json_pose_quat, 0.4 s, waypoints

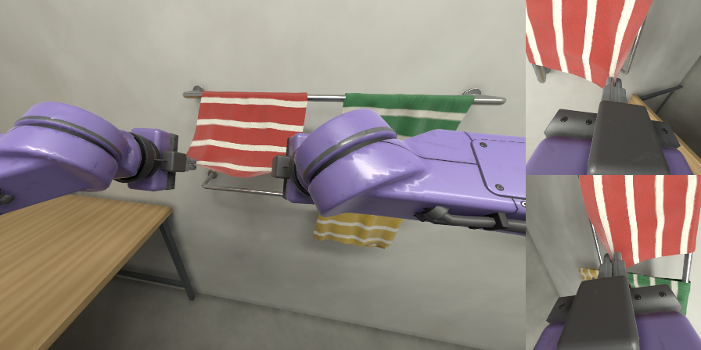R 454 -49 1183, 87 12 -48, 49 -8 87, 6. L 486 166 1179, 86 -14 -49, -49 8 -87, 2. Base. Head 0 30. Camera 141 0 1352, 87 0 -50, 0 -100 0
{"right": {"position": [0.454, -0.049, 1.183], "rotation": [0.308, 0.612, 0.603, 0.408], "gripper": 0.006}, "left": {"position": [0.486, 0.166, 1.179], "rotation": [0.325, -0.560, 0.659, -0.384], "gripper": 0.002}, "base": [0.000, 0.000, 0.000], "head": [0.002, 0.525]}

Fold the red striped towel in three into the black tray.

{"right": {"position": [0.454, -0.050, 1.183], "rotation": [0.305, 0.614, 0.603, 0.408], "gripper": 0.005}, "left": {"rotation": [0.323, -0.561, 0.660, -0.382], "gripper": 0.000}}
